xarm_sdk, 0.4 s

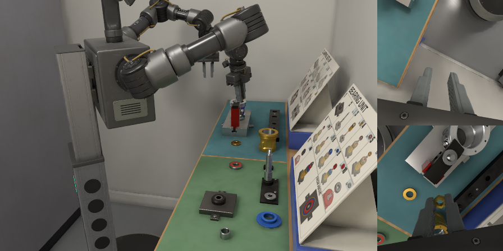R 541 -86 185, 18 7 -98, 92 34 19, 16. L 566 281 202, 0 0 -100, -92 38 0, 26. Base. Camera -177 -1248 608, 35 86 -37, 92 -39 -4
right.set_servo_cartesian([541.3, -86.3, 185.1, 169.0, 0.0, 110.4])
right.set_gripper_position(122)
left.set_servo_cartesian([565.7, 280.9, 202.3, 179.8, -0.1, -112.5])
left.set_gripper_position(200)
base.move(0.0, 0.0, 0.0)

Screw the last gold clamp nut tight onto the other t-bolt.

right.set_servo_cartesian([557.4, -33.6, 212.7, 178.1, 0.3, 124.8])
right.set_gripper_position(0)
left.set_servo_cartesian([565.6, 280.7, 202.3, 179.8, -0.1, -112.5])
